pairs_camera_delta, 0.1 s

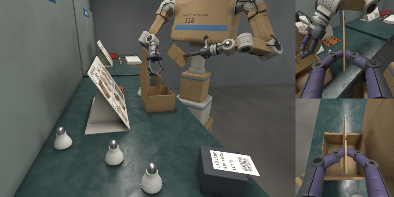R 51 -141 945, 9 91 -40, -99 2 -17, 0, tips 0 -5 145, 0 7 146. L 229 -258 1003, -82 3 58, 54 -30 78, 0, tips 0 6 145, 0 -7 146. Base. Camera 422, 2 -92 -39

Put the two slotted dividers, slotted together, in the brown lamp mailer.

R: position x=+1 y=+19 z=+10 rotation rx=+0.0 ry=+0.3 rz=-0.6 grip=+1 thumb thumb_x=+0 thumb_y=+28 thumb_z=-20 index index_x=+0 index_y=-42 index_z=-33 | L: position x=+5 y=+28 z=-24 rotation rx=-3.2 ry=-3.8 rz=-6.6 grip=+1 thumb thumb_x=+0 thumb_y=-27 thumb_z=-18 index index_x=+0 index_y=+42 index_z=-34 | base forward=+0 left=+0 turn_left=+0.0
